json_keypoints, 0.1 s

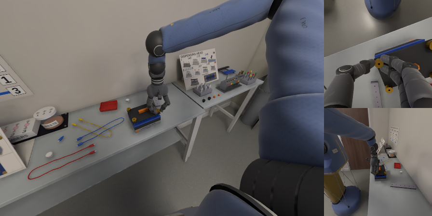R 620 -223 120, 0 0 -100, 30 96 0, 13, tips 0 -19 176, 15 16 177, -15 17 178. Base. Camera 133 -39 591, 69 -29 -66, -39 -92 0
{"arm": {"points": [620.7, -222.9, 240.0, 615.4, -238.5, 120.0, 625.0, -207.3, 120.0], "thumb": [0.0, -18.7, 176.5], "index": [15.2, 15.5, 177.4], "middle": [-15.2, 17.4, 177.9]}, "base": [0.0, 0.0, 0.000]}

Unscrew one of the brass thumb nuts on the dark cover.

{"arm": {"points": [622.3, -223.0, 240.5, 622.6, -233.0, 120.5, 620.7, -213.1, 120.6], "thumb": [0.0, -7.6, 171.8], "index": [15.2, 9.2, 174.9], "middle": [-15.2, 8.8, 175.0]}, "base": [-0.2, 0.0, 0.000]}
